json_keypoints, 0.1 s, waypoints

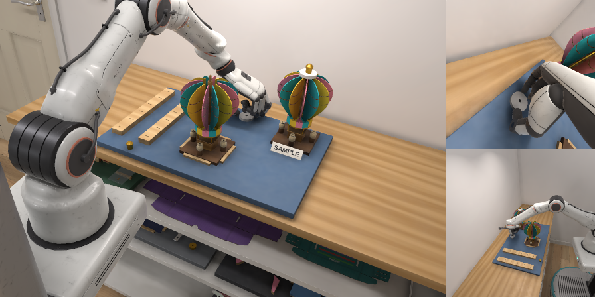R 773 -196 878, 0 0 -100, 19 -98 0, 28, tips 23 32 157, 23 101 158, 9 62 105, -14 57 93, -30 55 85. Base. Camera -405 -441 1613, 78 21 -59, 30 -95 5
{"arm": {"points": [773.5, -195.8, 998.2, 768.8, -172.3, 878.2, 777.8, -219.5, 878.3], "thumb": [23.1, 32.1, 157.1], "index": [23.0, 100.8, 158.4], "middle": [9.0, 62.2, 105.4], "ring": [-14.1, 57.2, 93.4], "little": [-30.1, 55.2, 84.6]}, "base": [0.0, 0.0, 0.000]}

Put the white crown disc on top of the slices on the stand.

{"arm": {"points": [773.7, -195.9, 996.1, 769.4, -174.5, 876.1, 777.3, -217.3, 876.0], "thumb": [23.3, 34.2, 154.7], "index": [23.9, 95.4, 156.3], "middle": [9.0, 62.1, 105.5], "ring": [-14.2, 57.2, 93.6], "little": [-29.7, 55.1, 84.8]}, "base": [0.5, 0.6, 0.000]}
